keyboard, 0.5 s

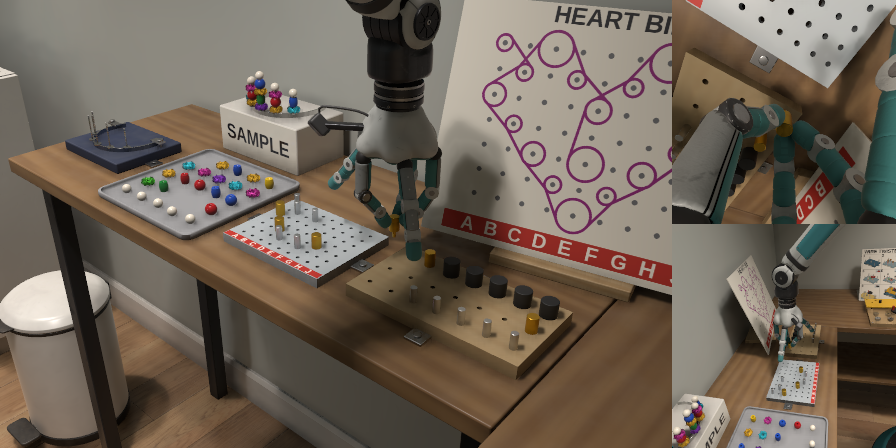R 73 408 788, 0 100 0, 90 0 43, 11, tips 0 -13 147, 107 -35 135, 8 11 147, -8 11 146, -106 -35 135. Base. Camera 1280, 0 47 88, 100 1 0

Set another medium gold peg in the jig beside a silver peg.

> a89 f8 w60 e6 x11 index -1 0 0 little 5 2 5
